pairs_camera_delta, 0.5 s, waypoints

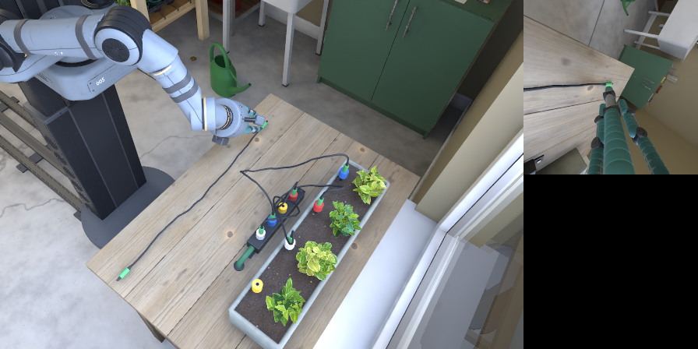R -29 -156 1197, 36 -5 93, -57 -80 18, 32. Base. Camera 973, 5 -57 -82

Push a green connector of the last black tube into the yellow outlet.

position x=+0 y=+5 z=+24 rotation rx=+6.7 ry=+2.5 rz=+4.6 | base forward=-1 left=+0 turn_left=+0.0
